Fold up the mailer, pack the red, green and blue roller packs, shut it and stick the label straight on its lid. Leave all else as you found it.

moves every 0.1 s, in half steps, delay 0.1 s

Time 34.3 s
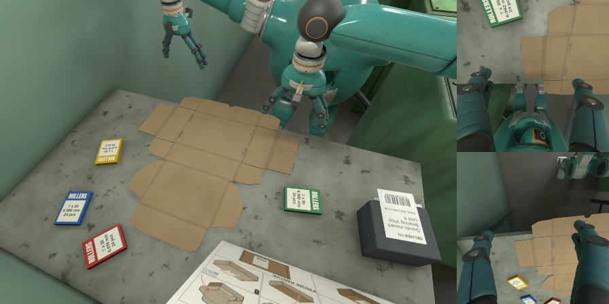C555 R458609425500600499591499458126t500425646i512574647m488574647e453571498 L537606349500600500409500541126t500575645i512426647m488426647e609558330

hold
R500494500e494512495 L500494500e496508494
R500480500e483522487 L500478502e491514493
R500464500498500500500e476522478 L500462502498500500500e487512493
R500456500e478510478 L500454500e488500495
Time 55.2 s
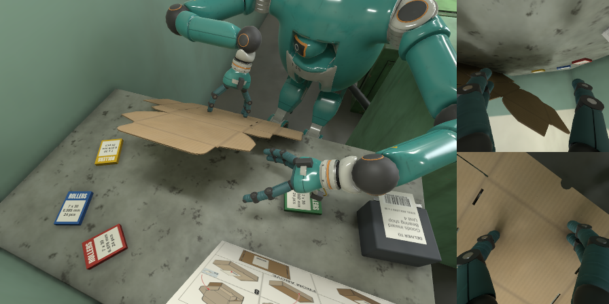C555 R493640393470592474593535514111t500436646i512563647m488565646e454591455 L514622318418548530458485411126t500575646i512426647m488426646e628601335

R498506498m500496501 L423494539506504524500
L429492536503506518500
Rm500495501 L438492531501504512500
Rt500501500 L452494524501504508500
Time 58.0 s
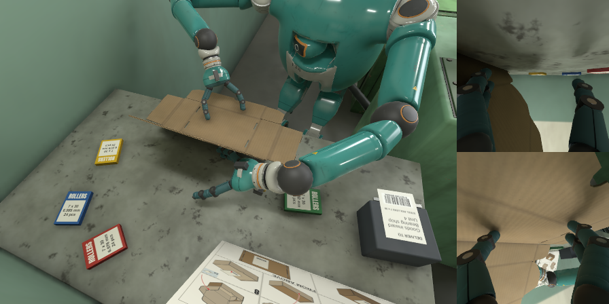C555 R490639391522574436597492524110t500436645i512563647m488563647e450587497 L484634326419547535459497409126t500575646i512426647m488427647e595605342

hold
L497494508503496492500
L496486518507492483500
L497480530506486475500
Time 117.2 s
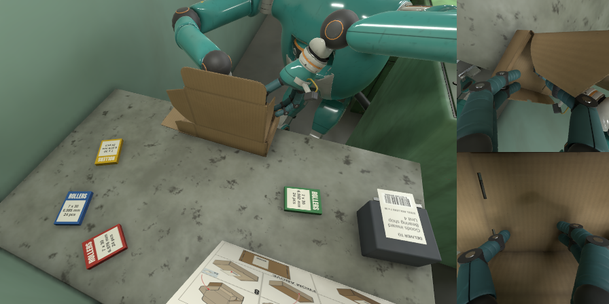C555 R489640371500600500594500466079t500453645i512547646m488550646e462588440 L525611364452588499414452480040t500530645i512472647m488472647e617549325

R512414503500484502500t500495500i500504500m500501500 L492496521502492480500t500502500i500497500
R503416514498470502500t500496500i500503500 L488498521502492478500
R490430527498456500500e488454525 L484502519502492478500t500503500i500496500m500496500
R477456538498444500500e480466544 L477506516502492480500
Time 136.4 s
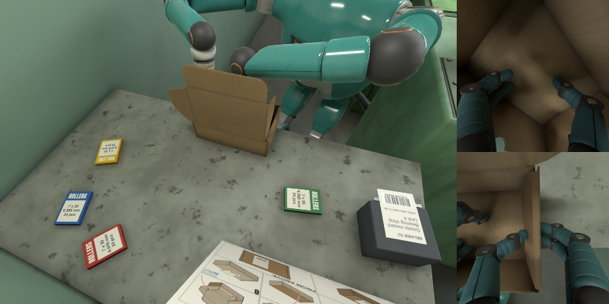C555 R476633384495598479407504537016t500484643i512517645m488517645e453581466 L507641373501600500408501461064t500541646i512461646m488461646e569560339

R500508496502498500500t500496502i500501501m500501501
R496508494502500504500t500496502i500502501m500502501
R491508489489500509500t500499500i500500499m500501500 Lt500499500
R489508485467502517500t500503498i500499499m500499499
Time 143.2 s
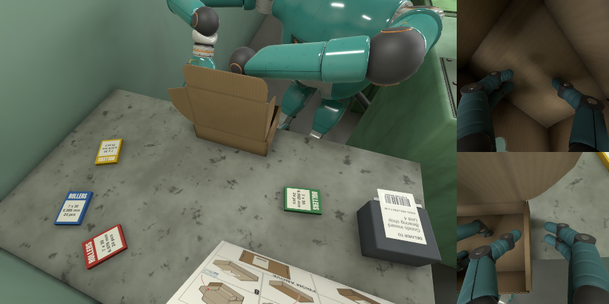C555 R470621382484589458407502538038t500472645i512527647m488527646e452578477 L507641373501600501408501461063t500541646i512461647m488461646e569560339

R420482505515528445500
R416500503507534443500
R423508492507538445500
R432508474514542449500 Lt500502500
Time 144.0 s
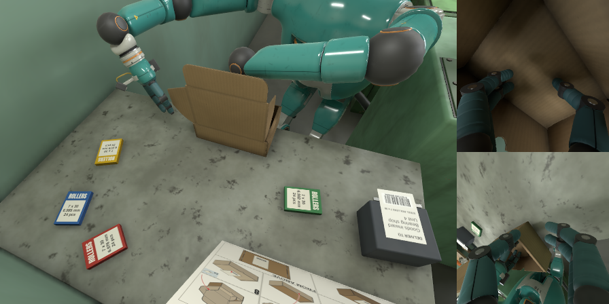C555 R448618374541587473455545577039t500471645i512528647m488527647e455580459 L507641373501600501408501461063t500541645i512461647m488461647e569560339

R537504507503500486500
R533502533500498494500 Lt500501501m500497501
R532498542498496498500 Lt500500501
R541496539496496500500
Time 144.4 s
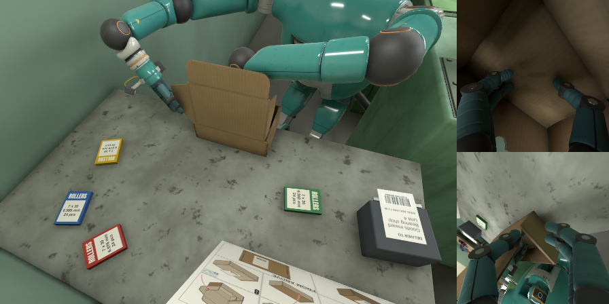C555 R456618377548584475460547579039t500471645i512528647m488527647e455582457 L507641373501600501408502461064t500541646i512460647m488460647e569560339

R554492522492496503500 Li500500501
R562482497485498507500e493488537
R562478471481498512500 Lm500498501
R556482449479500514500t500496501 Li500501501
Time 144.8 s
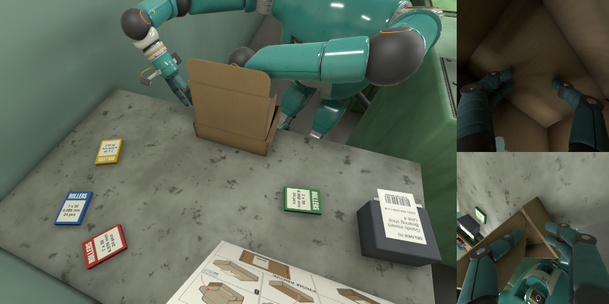C555 R467615379545584469457551575036t500475644i512528647m488527647e453582468 L507641373501600501408501461064t500541646i512460647m488460647e569560339

R545490438481500512500t500494502
R529502441487500509500 Lt500500499m500499501
R516506454493502507500t500493502 Li500501501
R506506475496502502500t500494501 Lt500499500
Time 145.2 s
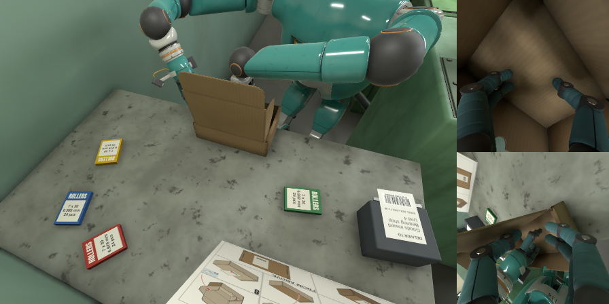C555 R475613368538583460452555569038t500473646i512528647m488527647e453581465 L507641373501600501408501461064t500541646i512460647m488460647e569560339

Lt500499500i500501501
Rt500494501
R499500510502500500500 Lt500498500
R503494534504500502500
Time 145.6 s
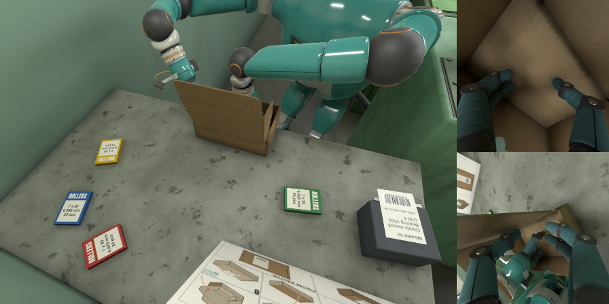C555 R476614367537583458452555568039t500471646i512528647m488527647e454582463 L507641373501600501408501461064t500541645i512460647m488461647e569560339

R505490556508500501500t500496500 Lm500499501
R507490564508500501500 Li500502501
R506492552506498501500t500499500
R502498526
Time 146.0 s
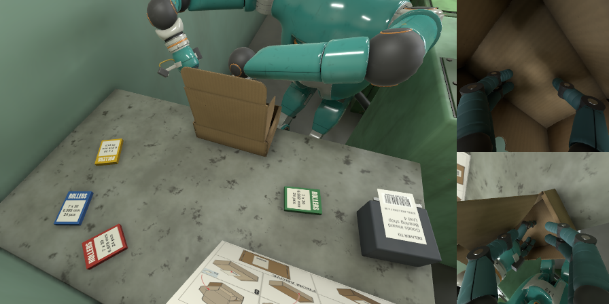C555 R477611378536586462452551571043t500467646i512528647m488527647e452579471 L507641373501600501408501461064t500541645i512460646m488460647e569560339

Rt500501500 Lt500497501
R498502498t500502499
R498502498502500500500t500502499
Rt500502500 Lt500497500m500500501
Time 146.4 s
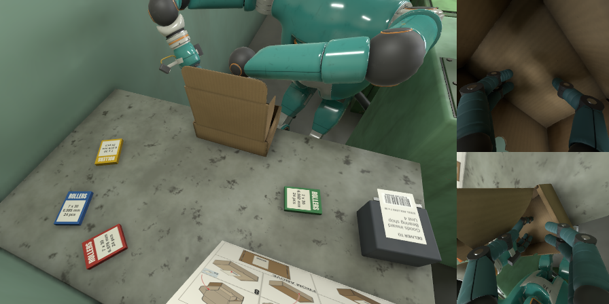C555 R478611380536586463451551571042t500469646i512528647m488527647e452578474 L507641373501600501408501461063t500541646i512460647m488460647e569560339

Li500503501
Rt500501500
R496500498t500501500 L502528500
R492500499500502500500 L498526498 B498499503
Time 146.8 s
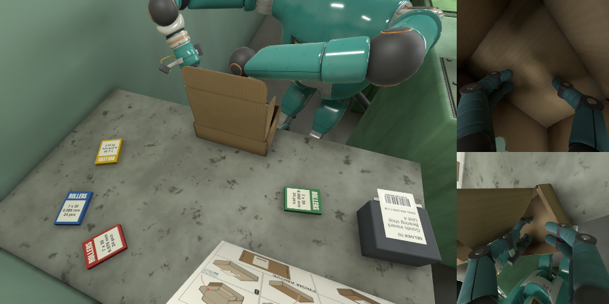C555 R478611380536586464451550571040t500471645i512528647m488527647e452578473 L507641373501600501408501461063t500541646i512460647m488460647e569560339

R486502497 L490526497498502502500 B495498506
R482502500500504500500 L486526495498504502500t500497500 B492497509
R478502500500506500500 L480526496498504502500i500504501m500501501 B490496512
R474502498500506500500 L475526494500506502500 B489496514
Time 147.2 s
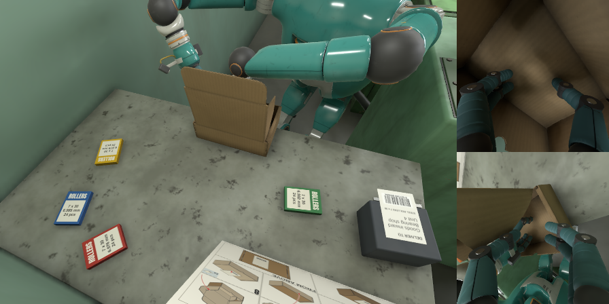C555 R477611381536586464451550571039t500471645i512528647m488527647e453578474 L507641373501600501408501461063t500540646i512460647m488460647e570561341

R472502498500506500500 L473526494500506502500 B488496516
R470502499500508500500 L471526494498506502500 B487495517
R468502499500508500500 L469526493498506502500t500497499 B486494517
R468502501500506498500t500499500 L469526493498506502500m500501500 B486494517
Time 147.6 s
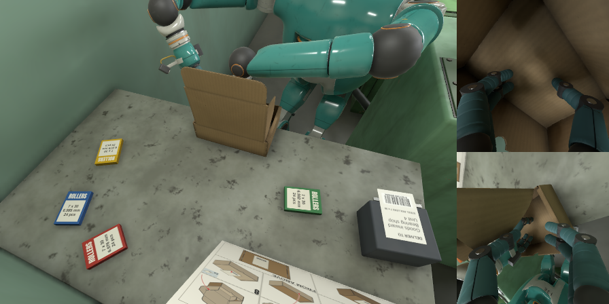C555 R478611380536586463451550571039t500472645i512528647m488527647e454578473 L507641373501600501408501461063t500540646i512460647m488460647e574563348

R470502501502506500500 L471526494498506502500i500504500 B487495517
R474502498502506500500 L473526494498506502500 B488496515
R478502496500506500500 L477526494500506502500t500499500 B490496513
R482502498 L482526496i500503501 B492497510
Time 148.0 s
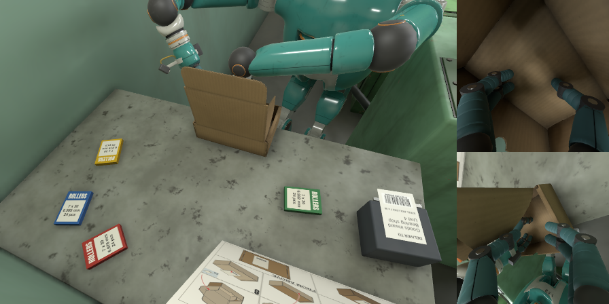C555 R478611380536586464451550571039t500471645i512528647m488527647e455578473 L507641373501600500408501461061t500539645i512461646m488461646e577565356

R486502497500504500500t500499500 L488526495498502502500m500500501 B494498507
R492502497 L494526497t500499501 B497499504
hold
L500526498500500502500t500499501m500500502
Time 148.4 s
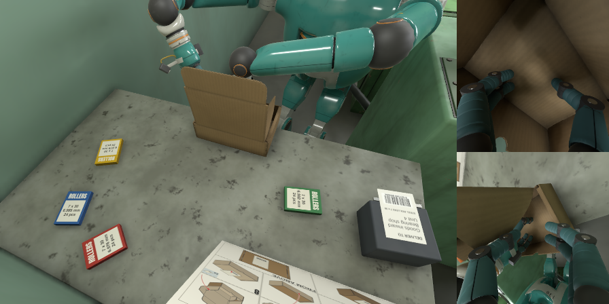C555 R478611380536586464451550571039t500471645i512528647m488527647e456578473 L507641374501600500408501461060t500539645i512462646m488462646e578567360

Rt500498501 L500528498
Lm500500501
Lt500501500i500503501m500500501
Rt500499500 L502530498
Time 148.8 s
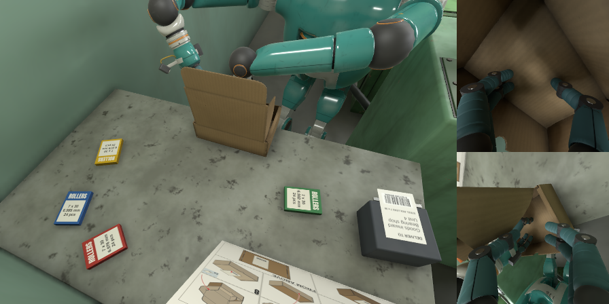C555 R478611380536586464451550571040t500470646i512528647m488527647e456578473 L507641373501600501408501461060t500538646i512461646m488461647e578567359

Lt500502500
hold
hold
R493500513502500504500t500500499 L504506500498502502500t500502501
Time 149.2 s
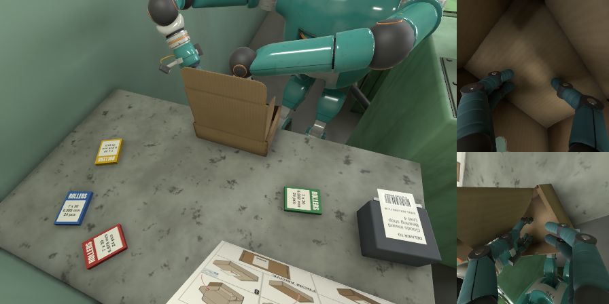C555 R478611380536586464451550571040t500470646i512528647m488527647e456578473 L507641373501600501408501461060t500539645i512461646m488461646e578567359

R488498529507500507500t500496500i500504500m500505500 L508480501498504502500t500505501i500500501m500497501
R483494542509500509500t500495500i500505500 L510444503498506502500i500498501m500495501
R484492549509500511500t500496500 L511416507500508502500t500502500i500496500m500497500
R482494550511500513500t500496500i500505500m500505500 L513414513500510502500t500500499i500497499m500499499
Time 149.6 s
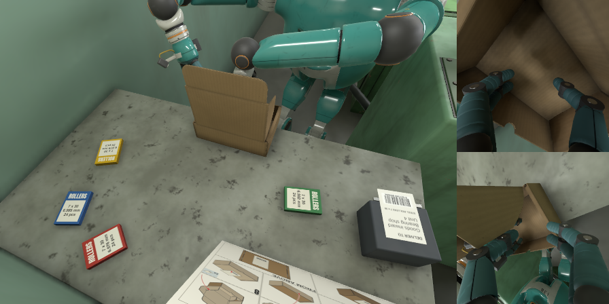C555 R475610387531589468449544574047t500467645i512531647m488531647e455576477 L509633374501600500407501464066t500543646i512462648m488459648e580563359

R480496544511500513500t500497500i500504500 L515422517498512500500t500504499i500493499m500496499
R479498532511502511500t500496500i500505500m500505500 L516444529498516500500
R478500522513506509500i500504500m500504500 L517468541496522500500
R477502512513508509500t500495500i500505500m500505500 L518488545496524498500t500504500i500496500m500496500
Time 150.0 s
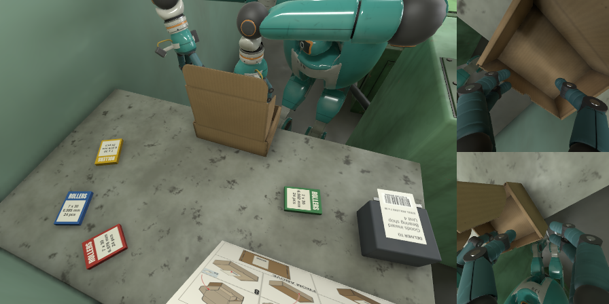C555 R471609396522594475446533577056t500463645i512536647m488536647e455573482 L512619379499600499403499474074t500546645i512455647m488455647e584554359

R474504504513508509500 L518496545496526498500i500496500m500496500
R474504498513508509500t500494500i500506500m500505500 L518500545496526500500t500505500i500495500m500495500
R472504496511508509500t500496500i500504500 L518500545496526500500t500503500
R473506494511508509500t500495500i500506500m500506500 L519500541496524500500t500505500i500495500m500495500e499486508
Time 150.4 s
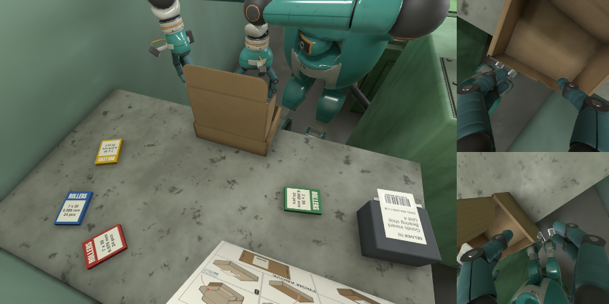C555 R465610397515597483449523583067t500457645i512541647m488541647e456572479 L516617389499600495400499493083t500551645i512451647m488451647e584551360

R471506494513510511500i500504500m500504500 L517502539496524500500t500503500i500497500m500497500e499486508
R471506492513510511500t500495500i500506500m500506500 L517502535496524500500t500505500i500495500m500494500
R471508492513510509500i500504500m500504500 L515504533496526500500t500503500i500497500m500497500
R471510492511510509500t500493500i500507500m500507500 L508514527496522500500t500506500i500494500m500494500
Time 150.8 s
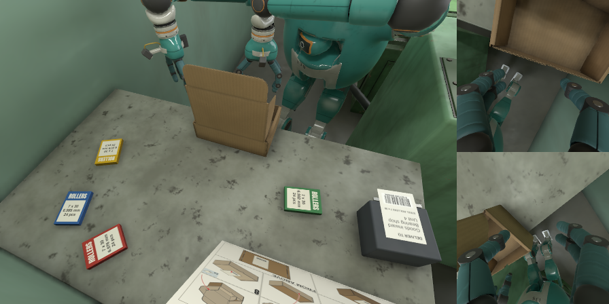C555 R458611396507599491454511588077t500452645i512547647m488547647e457571474 L520618397497600492401498512092t500555645i512446647m488446647e584549362

R471510492511508509500t500494500 L502524522496518500500t500503500i500497500m500498500
R475508492511508507500 L493542513498514498500t500506500i500494500m500494500
R481506494509506507500m500502500 L482558505500510498500t500502500i500497500m500497500
R490504497 L476568500500508500500t500506500i500494500m500494500
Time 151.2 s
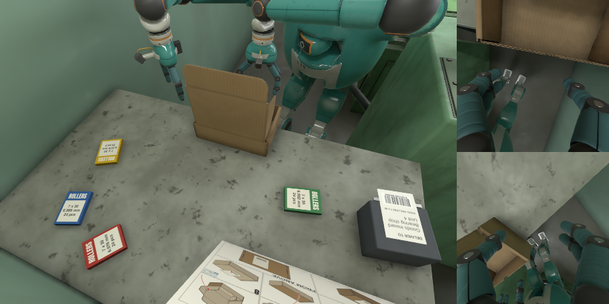C555 R453613394502600499460502592089t500446646i512552647m488552647e458571468 L519624401497599490403499525103t500561645i512441647m488441647e581551363

R496502500 L476562496500506500500t500503500i500497500m500497500
L479540484t500506500i500495500m500494500
L484518471t500503500m500497500
L485504465t500504500i500495500m500495500
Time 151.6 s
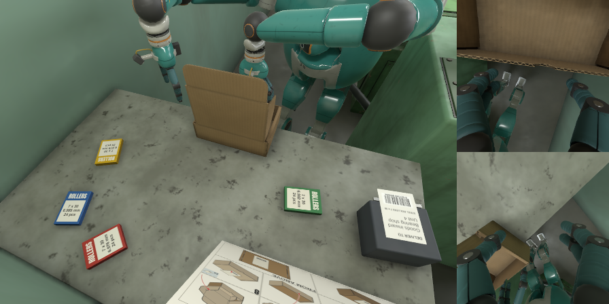C555 R452613394500600500460500592089t500446645i512553647m488553647e458571466 L514635399497599490404500528114t500566645i512435647m488435647e576559364

L485502463
L485500463t500504500i500496500m500496500
L485500463t500504500
L485500463t500506500i500495500m500495500
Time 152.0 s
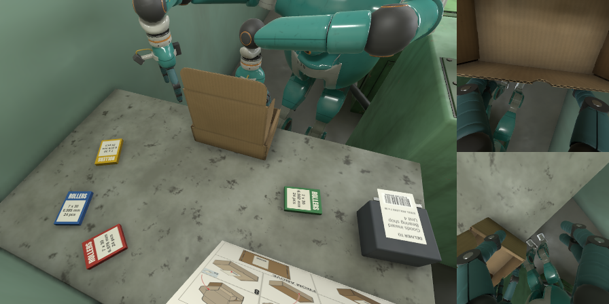C555 R452613394500600500460500592089t500446645i512553647m488553647e458571467 L511636391497600491404499528123t500570645i512430647m488430647e577561362

L485500465
L487500469t500503500
L490500477
L493500487
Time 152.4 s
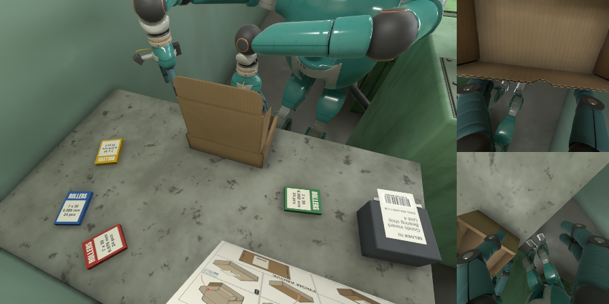C555 R452613394500600500460500592089t500446645i512553647m488553647e458571467 L508636384497600491404499528126t500576645i512426647m488426647e578562361

Lt500499500
hold
L500500500
hold
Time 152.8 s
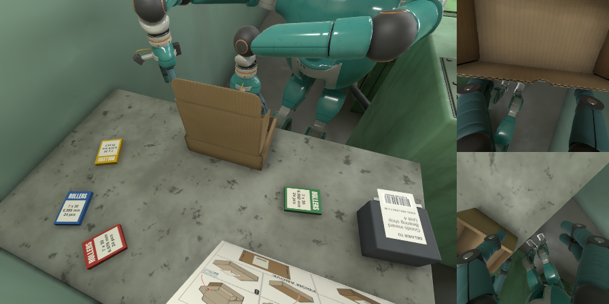C555 R452613394500600500460500592089t500446645i512553647m488553647e458571467 L508636383497599490404499528126t500575645i512426647m488426647e578563361

hold
hold
hold
hold
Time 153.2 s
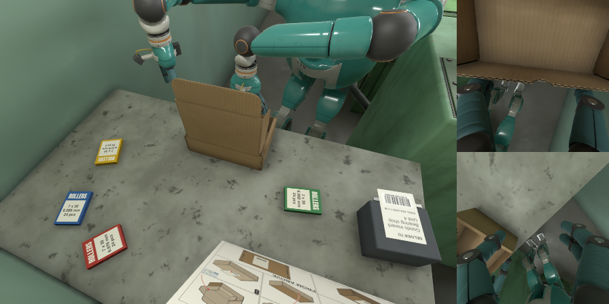C555 R452613394500600500460500592089t500446645i512553647m488553647e458571467 L508636382497599490404499528126t500575645i512426647m488426647e578563361

hold
R500500502500502500500
R500500504 L498500502 B500499502
R499500508 L498500504500502500500 B501499504
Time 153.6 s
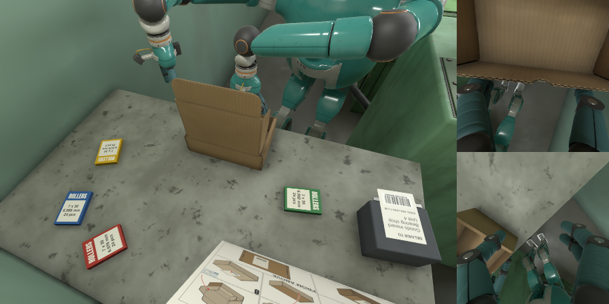C555 R452613394500600500461500592089t500446645i512553647m488553647e458571467 L508636382497599490404499528126t500575645i512426647m488426647e578563361

R497500510500502500500 L497500506 B501498505
R497500512500504500500 L495500508500504500500 B501498507
R497500516500504500500 L495500510500504500500 B501497509
R496500520500504500500 L495500512500504500500 B501497510
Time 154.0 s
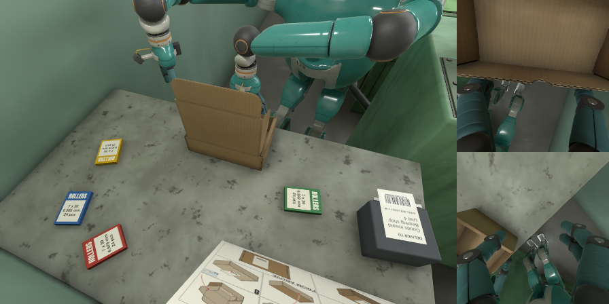C555 R452613394500600500461500592089t500446645i512553647m488553647e457571467 L508636383497599490404499528126t500575645i512426647m488426647e578563361

R494500523500504500500 L493500513500506500500e491492511 B501496512
R494500527500506500500 L491500515500506500500e491494511 B502496514
R494500529500506500500 L491500517500506500500 B502495515
R493500531500506498500 L490500519500506500500 B502495516
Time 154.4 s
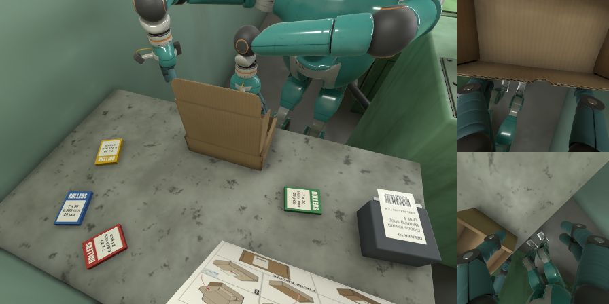C555 R452613395500600500461500592089t500446645i512553647m488553647e454571467 L508636383496599490404499528126t500575645i512426647m488426647e578562363

R493502535502508498500 L490500521500506500500 B502494518
R493500537502508500500 L490500521500508500500 B503494520
R491500537500508500500 L490500521500508500500 B503494521
R491500539500508500500 L488500523500508500500 B503493521
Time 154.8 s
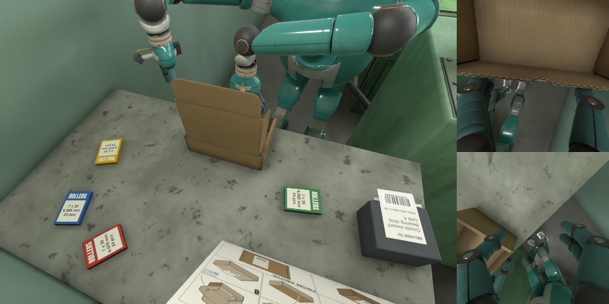C555 R452613395500600500461500592089t500446645i512553647m488553647e451571467 L508636383496599490404499528126t500575645i512426647m488426647e579562365

R491500541500508500500 L488500525500510500500 B503493522
R490500543500510500500 L486500527500510500500 B503493522
R490502543500510500500 L486500525500510500500 B503493523
R492500545500510500500 L488500525500510500500 B503492524
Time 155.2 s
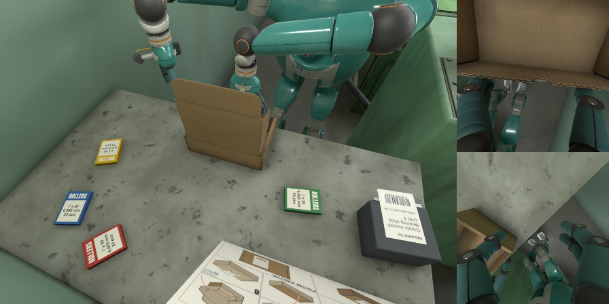C555 R452613395500600500461500592089t500446645i512553647m488553647e447569467 L507636383496599490404499529126t500575645i512426647m488426647e580563367

R492500545500510500500 L488502527500508500500 B503492524
R490500547502510500500 L486502527500508500500 B503492524
R490500547502510498500 L486500527500510500500 B503492524
R492500545500508498500 L486500525500510500500 B504492525
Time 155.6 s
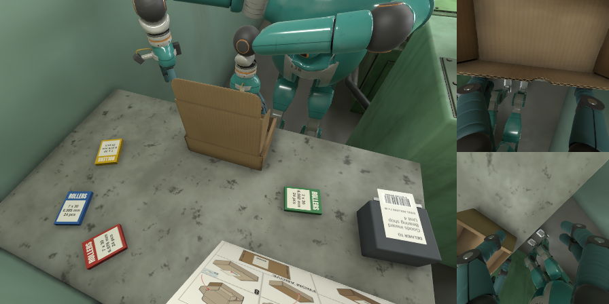C555 R452613395500600500461500592089t500446645i512553647m488553647e443567468 L507636383496599490404499528126t500575645i512426647m488426647e580563370

R492502545500508500500 L486500525500510500500 B504493524
R492500543500510500500 L486500525500510500500 B503493524
R492500543500510500500 L488500525500510500500 B503493523
R492500543500508500500 L488500527500510500500 B503493523
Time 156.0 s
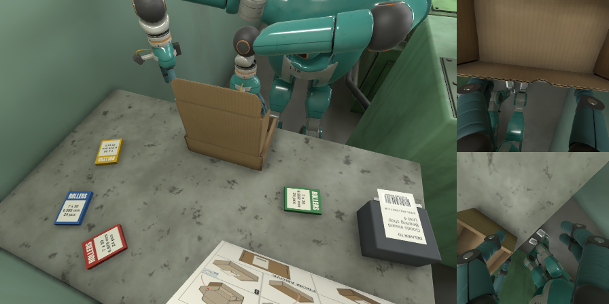C555 R452614394500600500461500592089t500446645i512553647m488553647e440564467 L508636383497599490404500528126t500575645i512426647m488426647e581563372

R491500541500508500500 L488500523500508500500 B503493522
R491500537502510500500 L488500521500508500500 B503493521
R493500537502508500500 L490500521500508500500 B502494520
R493500535500506498500 L490500521500508500500 B502494519
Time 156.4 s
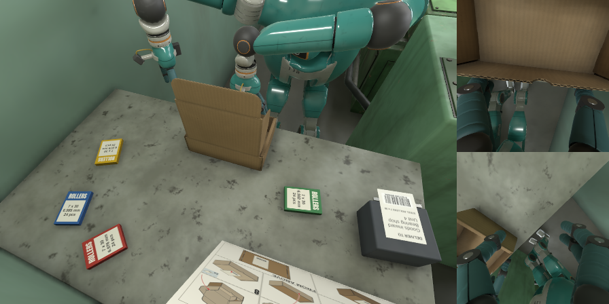C555 R452614394500600500461500592089t500446645i512553647m488553647e438561467 L508636382497599490404500529126t500575645i512426647m488426647e582564374

R495500533500506500500 L492500521500506500500 B502494517
R493500531500508500500 L491500517500506500500 B502495516
R494500527500506500500 L491500515502506500500 B502495515
R496500524500506500500 L493500515500506500500 B502496513
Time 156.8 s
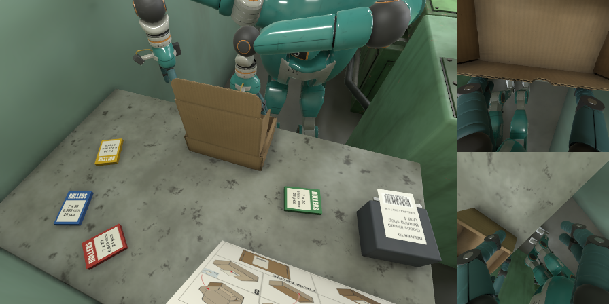C555 R452614394500600500461500592089t500446645i512553647m488553647e437558467 L508636383497599490404500528126t500575645i512426647m488426647e582564375

R496500522 L493500513500504500500 B502496511
R496500518500504500500 L495500510500504500500 B502497510
R495500514e501500516 L495500508 B501497509
R499500512500502500500 L497500508500502500500 B500498507
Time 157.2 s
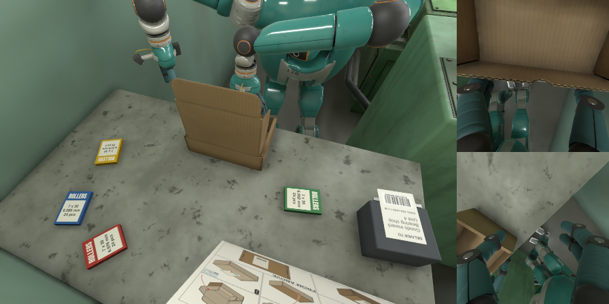C555 R452614394500600500460500592089t500446645i512553647m488553647e437556467 L508636382497599490404500528126t500575645i512426647m488426647e582564376

R499498510500502500500 B500499505
R499500506 L498500504500502500500
hold
hold
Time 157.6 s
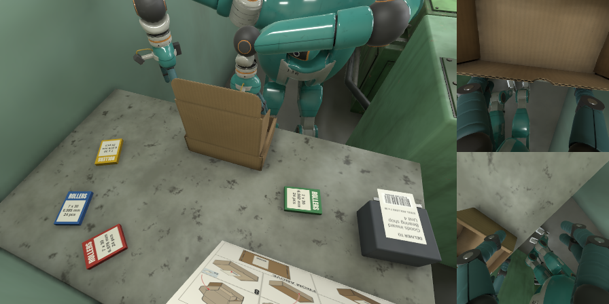C555 R452613394500600500460500592089t500446645i512553647m488553647e437556467 L508636383497599490404500528126t500575645i512426647m488426647e582564377

hold
R495500490 L503486514500498500500
R492500477 L512472521
R487502467 L539462509
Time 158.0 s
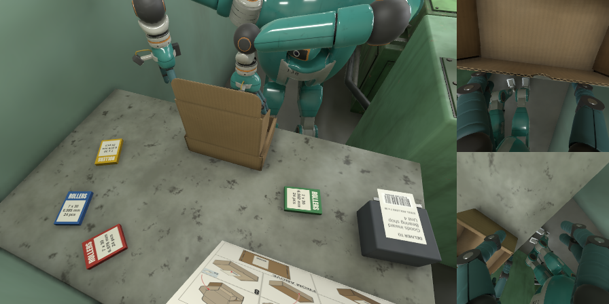C555 R451614393500600500460500592089t500446645i512553647m488553647e437556467 L508634385497599490404500528126t500575645i512426647m488426647e582563377

R485502463 L569458490
R485500461 L594460468502502500500
R487500461 L604466451502506500500
R487502459500498500500 L608472445502506498500
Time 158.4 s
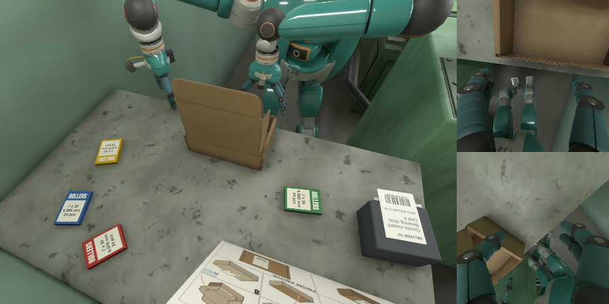C555 R448614385500600500460500592089t500446645i512553647m488553647e435558459 L524625381496599490404499529126t500575645i512426647m488426647e595556371

R485502459 L606472445502506498500
R483500461 L598472448502502498500e603484487
R485500461 L588476450502496498500t500497500i500504500m500504500
R485500461 L565482458504490498500t500493503i500505502m500505502
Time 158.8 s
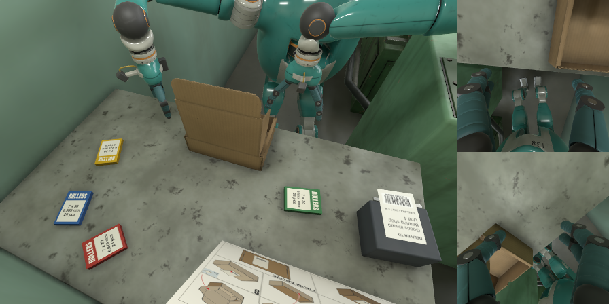C555 R445614376500600500459500591089t500446645i512553647m488553647e434561451 L546619369496600492405499531126t500575645i512426647m488426647e620553366

R485502459 L541488466504484498500t500497500i500502500m500502500
R485502459 L522494472504480498500t500497499i500503499m500503499
R485502461 L512496475502480498500i500502499m500502499
R485500461 L506498477502480500500t500497499i500503499m500502499
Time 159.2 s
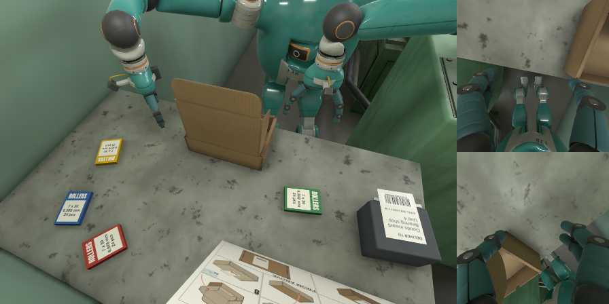C555 R441614368500600500459500591089t500446645i512553647m488553647e435565442 L555617362498600494402499519120t500569646i512432647m488432647e630553366

R485500461 L502498478502480500500t500497500i500504500m500504500
R485500461500498502500 L500500478504480500500t500496500i500504500m500504500
R485502459e511504463 L498500476504480500500t500497500i500504500m500504500
R485502459e513502463 L500500474502480500500t500497500i500504500m500504500
